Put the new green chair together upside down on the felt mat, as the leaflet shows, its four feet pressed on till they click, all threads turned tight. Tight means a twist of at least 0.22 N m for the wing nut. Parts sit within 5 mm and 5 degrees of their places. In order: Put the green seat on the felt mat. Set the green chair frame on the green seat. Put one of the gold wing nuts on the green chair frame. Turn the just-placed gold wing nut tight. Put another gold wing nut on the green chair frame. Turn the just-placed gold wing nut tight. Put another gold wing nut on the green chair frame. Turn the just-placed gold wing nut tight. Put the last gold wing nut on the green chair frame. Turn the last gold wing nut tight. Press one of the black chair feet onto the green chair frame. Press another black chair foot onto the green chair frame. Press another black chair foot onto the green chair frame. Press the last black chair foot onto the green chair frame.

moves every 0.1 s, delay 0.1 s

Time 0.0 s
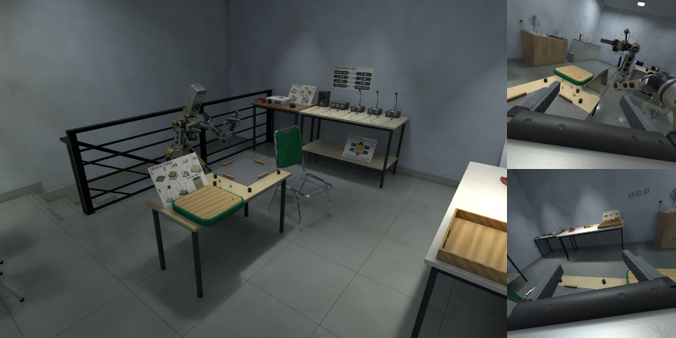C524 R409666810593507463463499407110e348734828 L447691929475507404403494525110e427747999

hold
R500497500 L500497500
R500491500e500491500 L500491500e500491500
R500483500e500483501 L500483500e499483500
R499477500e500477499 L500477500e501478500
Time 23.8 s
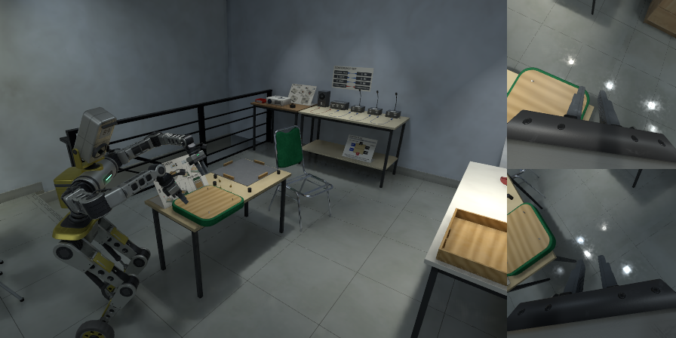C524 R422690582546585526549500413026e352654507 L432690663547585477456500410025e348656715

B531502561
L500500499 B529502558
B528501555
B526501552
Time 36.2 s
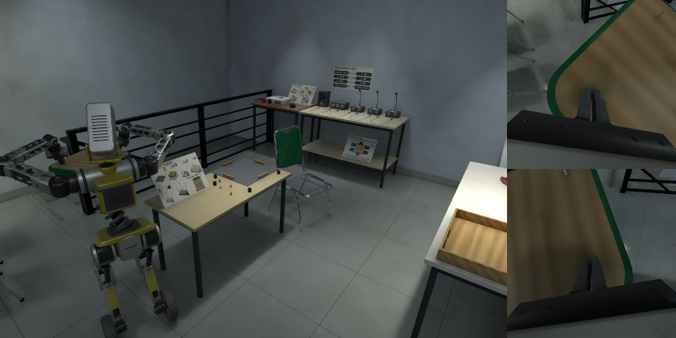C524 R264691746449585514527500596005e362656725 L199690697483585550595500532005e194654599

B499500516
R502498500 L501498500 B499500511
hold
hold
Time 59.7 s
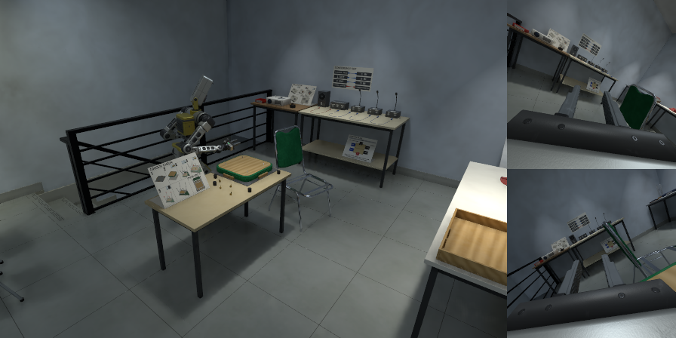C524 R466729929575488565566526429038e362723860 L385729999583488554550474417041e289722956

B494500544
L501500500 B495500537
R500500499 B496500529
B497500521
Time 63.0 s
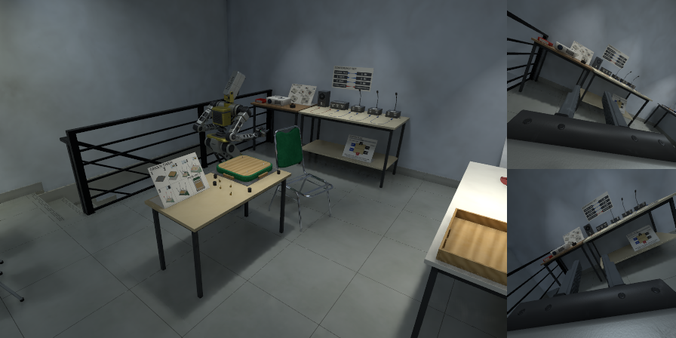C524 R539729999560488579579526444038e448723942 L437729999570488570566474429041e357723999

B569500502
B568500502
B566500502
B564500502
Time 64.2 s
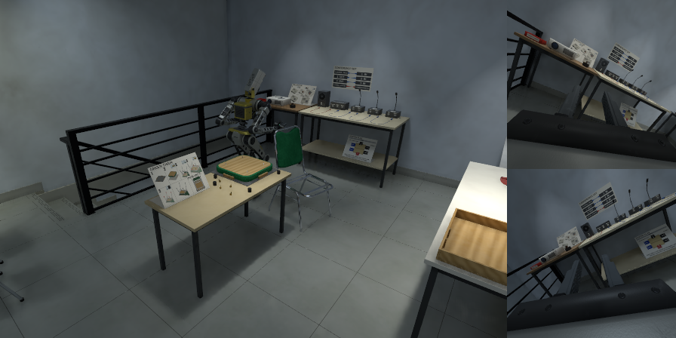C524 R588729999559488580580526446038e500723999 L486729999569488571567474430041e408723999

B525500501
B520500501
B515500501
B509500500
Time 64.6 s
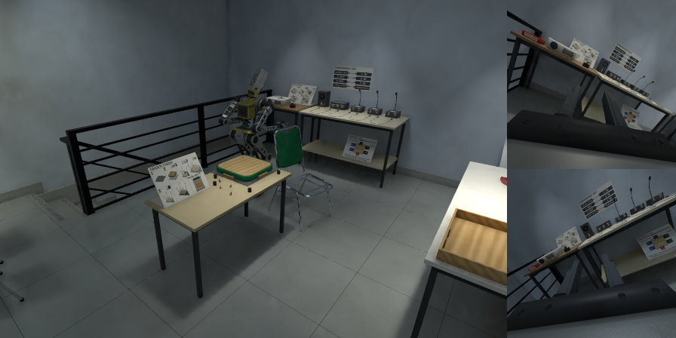C524 R596729999558488580580526446038e509723999 L493729999569488571567474431041e417723999

hold
hold
hold
hold
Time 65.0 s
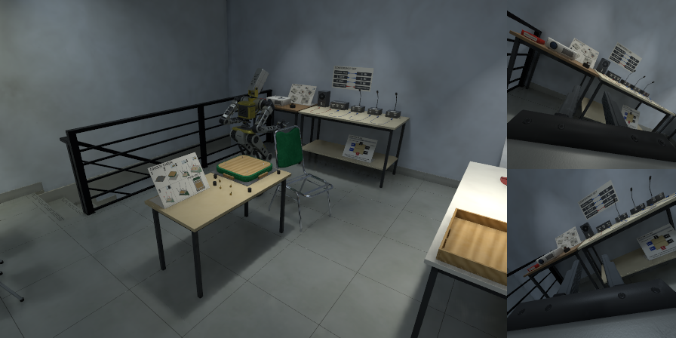C524 R596729999558488580580526446038e510723999 L493729999569488571567474431041e417723999

hold
B500500499
B501500494
B502500488
B502500482
B503500476
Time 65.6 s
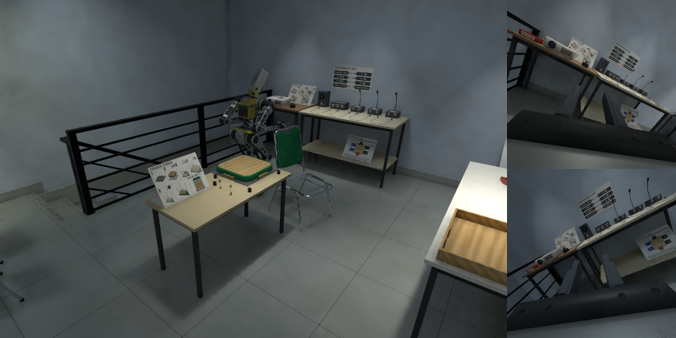C524 R597729999560488579579526444038e509723999 L496729999570488570566474429041e418723999

B503500469
L501500500 B504500464
R500500499 B505500459
B506500453
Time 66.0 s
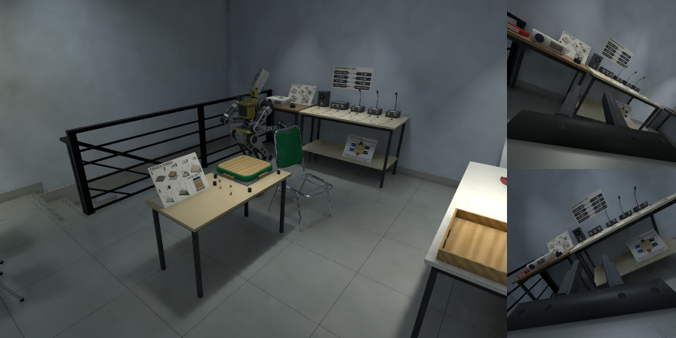C524 R599729999567488573573526437038e503723999 L506729999576488563559474424041e420723999

B506499448
B506499443
B507500439
B508500435
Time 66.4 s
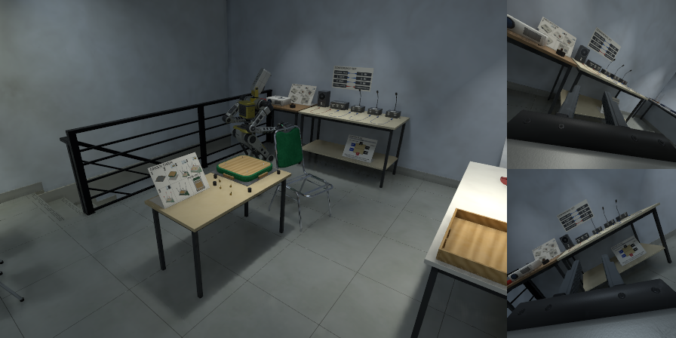C524 R601729999579488560561526425038e490723999 L528729999587488548544474414041e427723999

R500500500 B508500431
L501500500 B508499428
B509499425
B509499423
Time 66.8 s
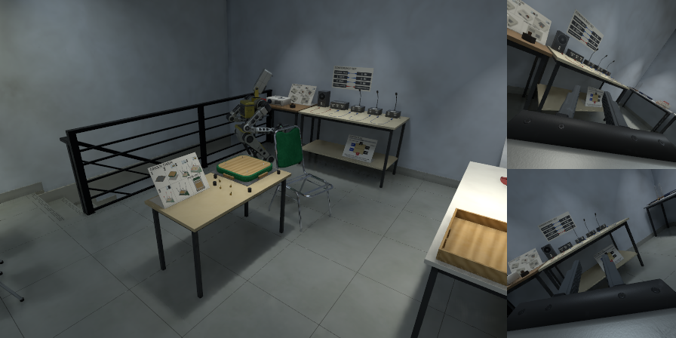C524 R599729999590488541543526414038e478723999 L552729999595488528525474407041e439723999

B509499421
B509499419
B510500418
B510500417
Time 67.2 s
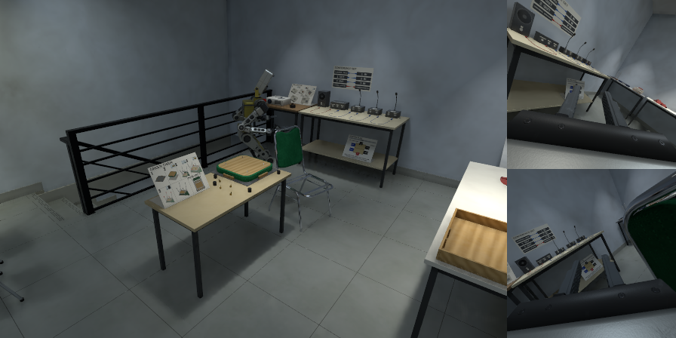C524 R592729999597488521523526406038e468723999 L574729999599488507504474403041e451723999

R500500500 B510499417
B509499417
B509499419
B509499420
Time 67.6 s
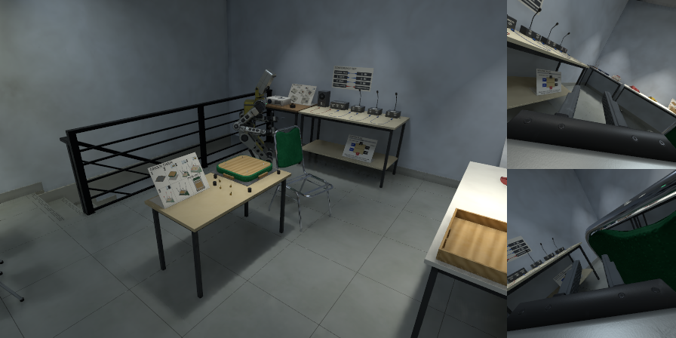C524 R580729999599488495499526403038e457723999 L596729999598488482479474406041e471723999

B509500421
B509500423
B509499427
B508499430
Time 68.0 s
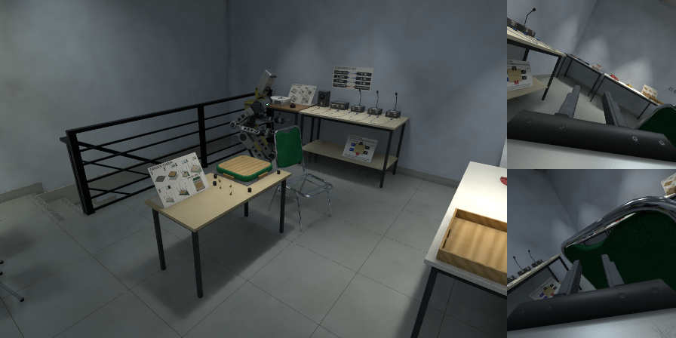C524 R563729997595488471475526407038e449723999 L611729999590488458457474414041e493723999

B508500433
B507500436
B507500441
B506499446
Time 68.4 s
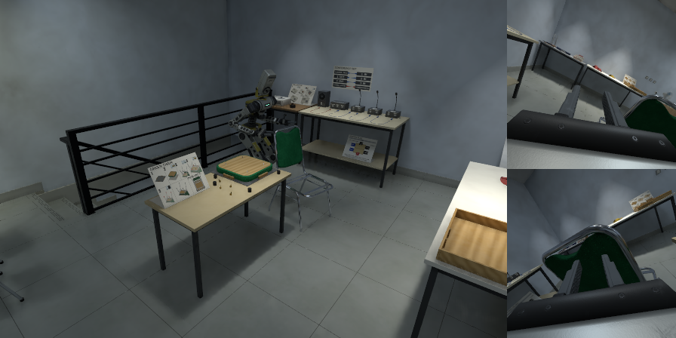C524 R546729987587488452456526414038e446723999 L619729999579488440439474425041e512723999

B506499451
B505500455
R501500500 B505500461
L500500501 B504500467
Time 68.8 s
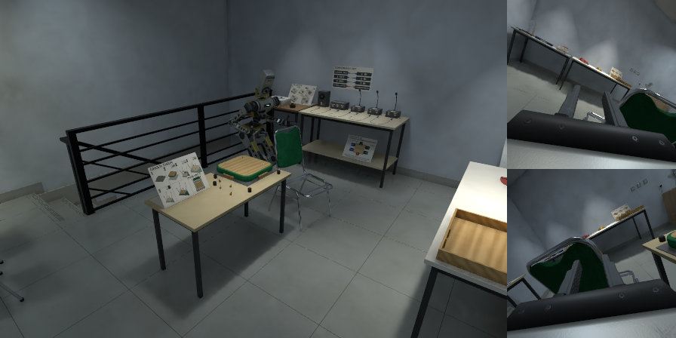C524 R530729981577488438442526423038e445723999 L622729999568488428427474436041e528723999

B503500472
B502500478
B502500485
R501500500 L500500501 B501500491
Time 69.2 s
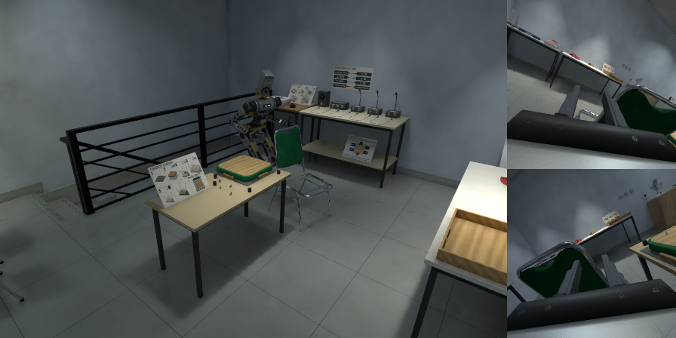C524 R523729980572488432436526427038e445723999 L622729999562488423423474442041e533723999

hold
hold
hold
hold
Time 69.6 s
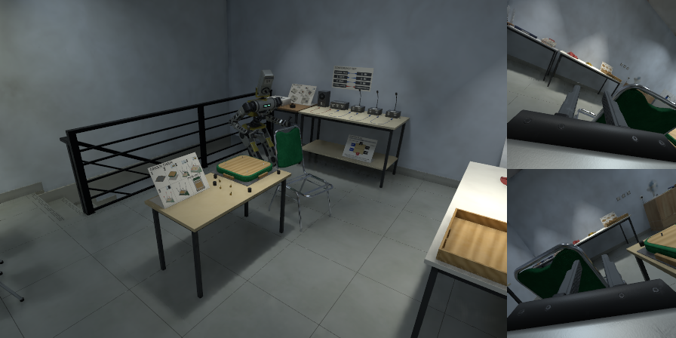C524 R522729979571488431435526428038e445723999 L622729999561488422422474443041e534723999

B504500499
B515500497
B529500494
B541500491
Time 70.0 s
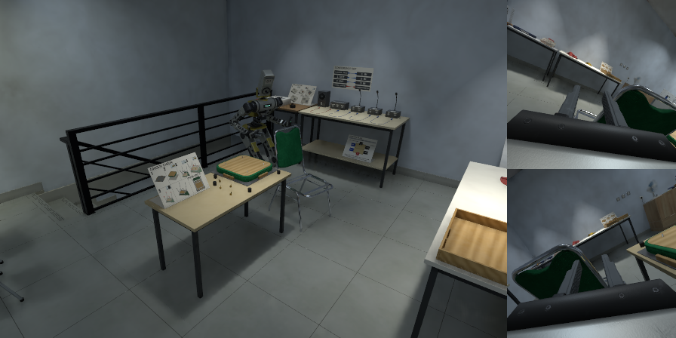C524 R525729975571488430434526429038e449723999 L626729999560488421421474444041e539723999

B551499490
B557499489
B559499488
B556500488
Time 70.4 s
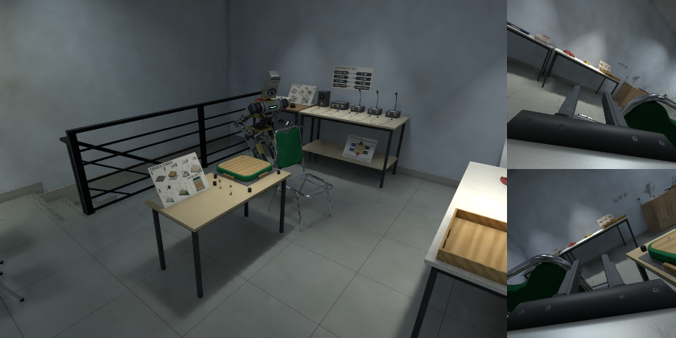C524 R536729959569488428432526431038e461723999 L639729999558488419420474446041e553723999

B550500490
B542500492
B531499494
B517500496
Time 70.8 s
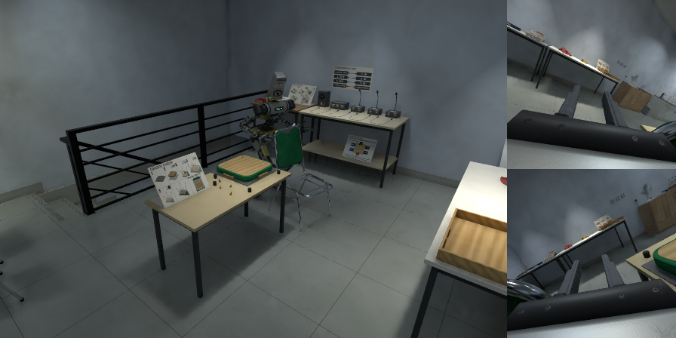C524 R547729942566488426430526433038e475723999 L652729999556488418418474448041e569723999

hold
hold
hold
hold
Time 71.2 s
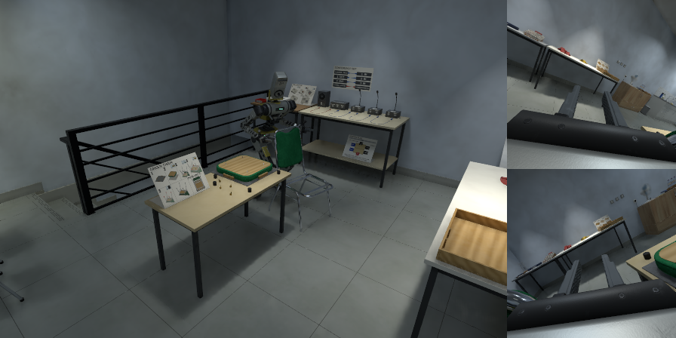C524 R547729940566488426430526433038e478723999 L653729999555488418418474449041e573723999

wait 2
R500502500 L500502500
R500506500e500506500 L500506500e500506500
R500510500e499512500 L500510500e500512500
R500514500e499515500 L500514500e501515501
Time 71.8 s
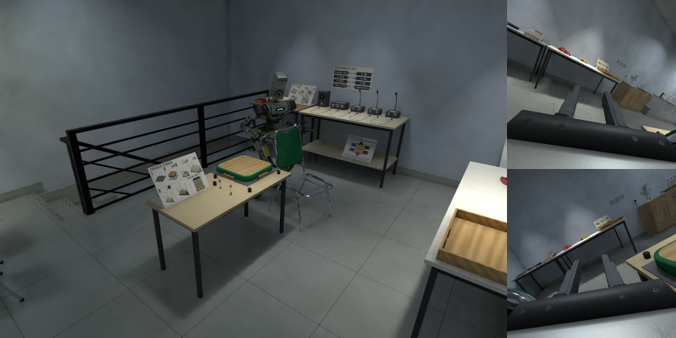C524 R547730940566488426430526433038e478724999 L653730999555488418418474449041e572724999

R500518500e500518500 L500518500e500517500
R500522500e501520500 L500522500e499520499
R500525500e503522501 L500525500e499522498
R500524500e502522500 L500524500e500522499
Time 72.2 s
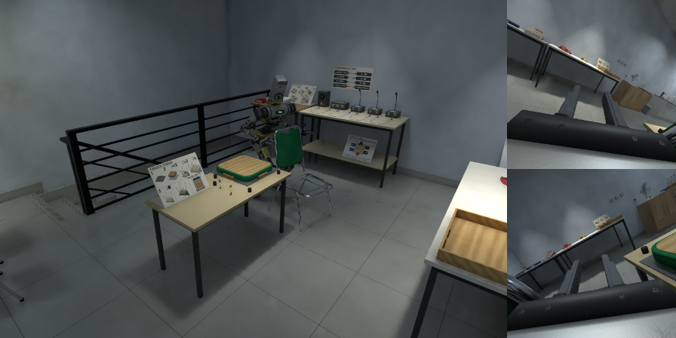C524 R547738940566488426430526433038e478732999 L653738999555488418418474449041e572732999

R500521500e500521500 L500521500e500521500
R500521500e500520500 L500521500e500521500
R500520500e499520500 L500520500e500520500
R500519500e499520500 L500519500e500520500
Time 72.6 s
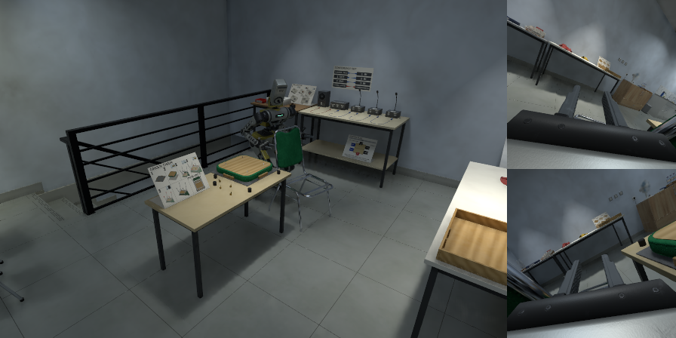C524 R547748940566488426430526433038e479742999 L653749999555488418418474449041e572741999

R500520500e500520500 L500520500e500520500
R500520500e500520500 L500520500e501520500
R500520500e500520500 L500520500e500520500
R500520500e499520500 L500520500e500520500
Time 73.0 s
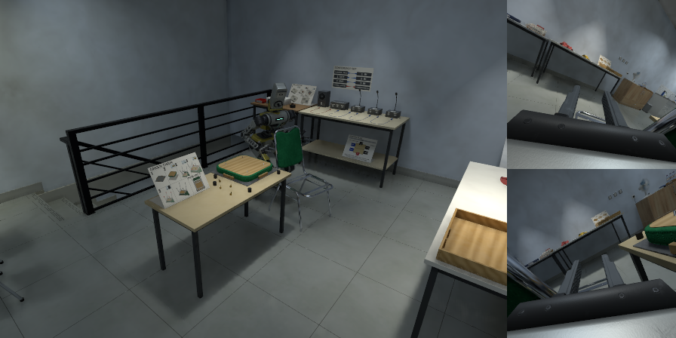C524 R547757940566488426430526433038e479751999 L653758999555488418418474449041e572750999

R500521500e500520500 L500521500e500520500
R500520500e500520500 L500520500e501520500
R500520500e500520500 L500520500e500520500
R500519500e499520500 L500519500e500520500
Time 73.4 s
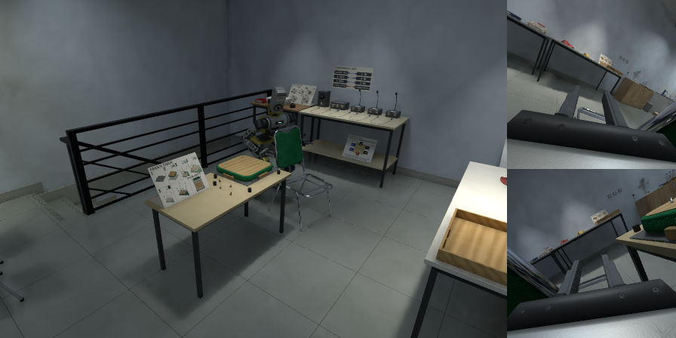C524 R547768940566488426430526433038e479762999 L653768999555488418418474449041e572761999

R500520500e499520500 L500519500e500520500
R500520500e500520500 L500520500e501520500
R500520500e500520500 L500520500e501520500
R500519500e500520500 L500519500e500520500
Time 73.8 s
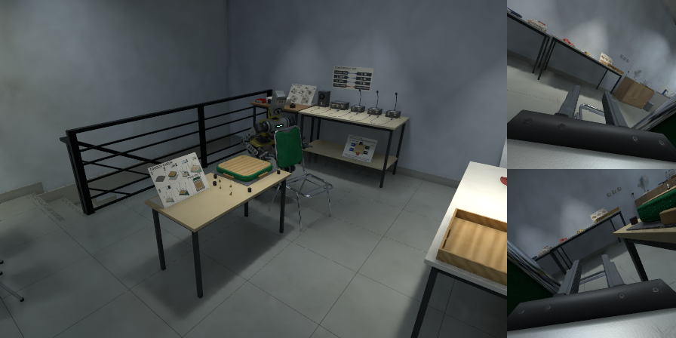C524 R547776940566488426430526433038e479769999 L653776999555488418418474449041e572768999

R500520500e500520500 L500520500e500520500
R500520500e500520500 L500520500e500520500
R500520500e500520500 L500520500e500520500
R500520500e500520500 L500520500e500520500
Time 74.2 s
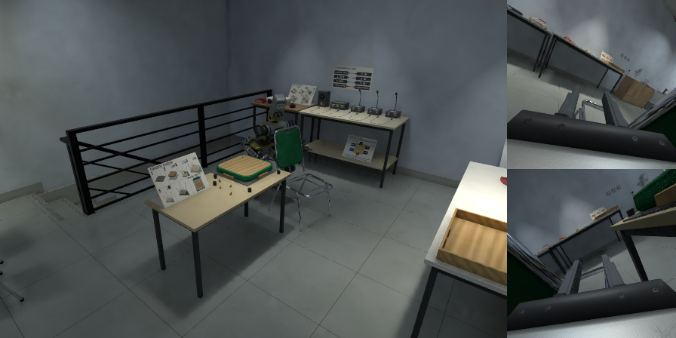C524 R547784940566488426430526433038e479778999 L653785999555488418418474449041e572777999

R500519500e499520500 L500520500e500520500
R500517500e498519499 L500517500e501519502
R500513500e496517499 L500513500e502517503
R500509500e498512499 L500509500e501512502
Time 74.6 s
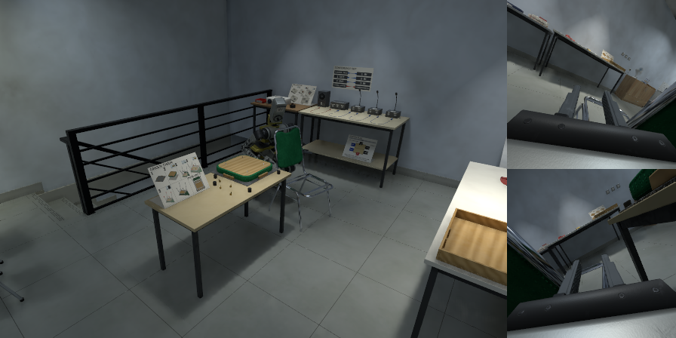C524 R547793940566488426430526433038e478787999 L653793999555488418418474449041e572786999

L500504500
hold
hold
hold
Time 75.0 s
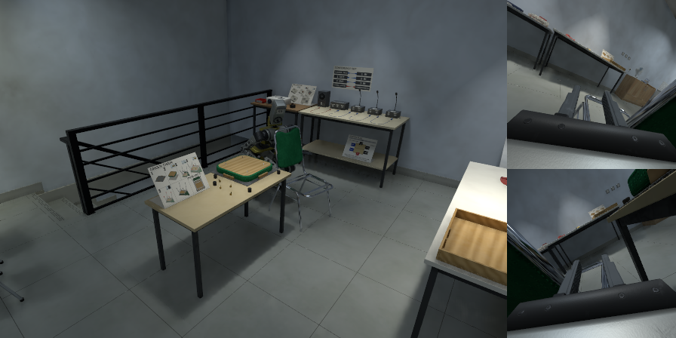C524 R547795940566488426430526433038e478790999 L653795999555488418418474449041e573789999

hold
R500501500
R501502499500499499500
R504506498501498498500
R507510497502496497500e501509491
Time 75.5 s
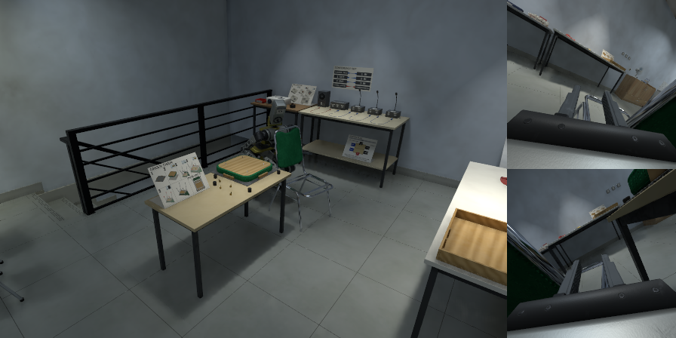C524 R548796940567487427431527433038e478790999 L653795999555488418418474449041e573789999

R510515496503493496500e502512487
R513519494503491495500e503515482
R515523492505489494500e504518477
R517527491507487493500e505519473
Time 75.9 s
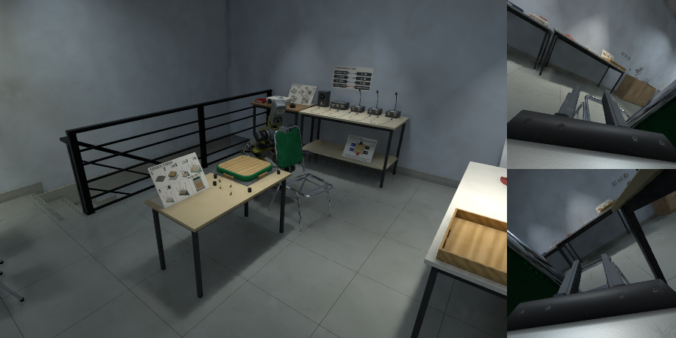C524 R553803938574486434441534427038e479795999 L653795999555488418418474449041e573789999

R518530489508485494500e506519468
R519532487510484495500e507519464
R518533486513483496500e508518461
R517534484515482497500e509516459
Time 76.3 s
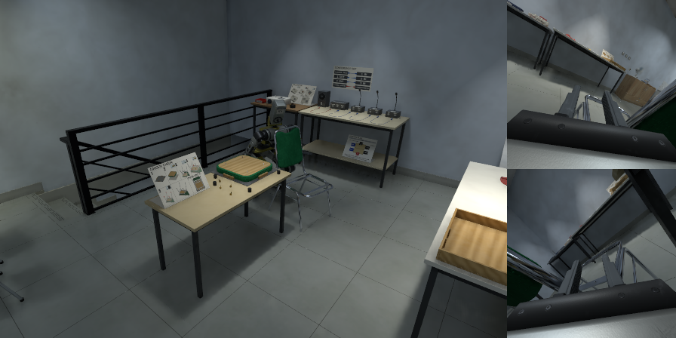C524 R561817932586486451463550422038e482804999 L653795999555488418418474449041e573789999

R514534483517483498500e511514457
R507535490520482499500e511510463
R500537499523482500500e511506470
R496536505526482500500e510504474
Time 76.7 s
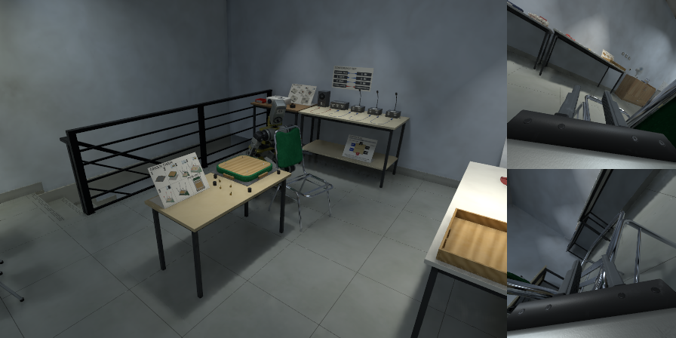C524 R566834927597495477488575435038e489811999 L653795999555488418418474449041e573789999

R494531508527483500500e510504476
R492526509527484501500e510503478
R491522510526486501500e509501479
R492517510524488501500e508500482
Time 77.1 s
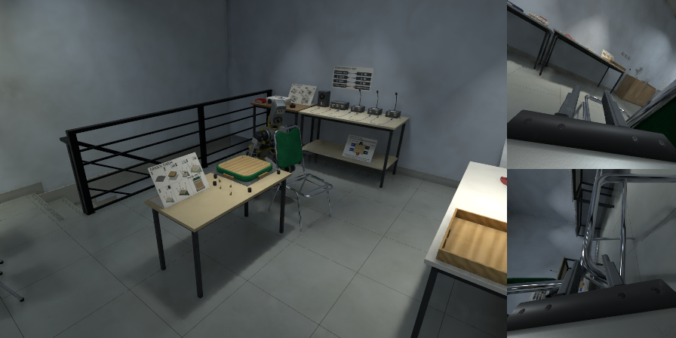C524 R563845931600500498499594465038e492812995 L653795999555488418418474449041e573789999

R493513510520489502500e507500484
R493509508517491502500e506500487
R494506506513493501500e505499490
R497503504509495500500e503499493
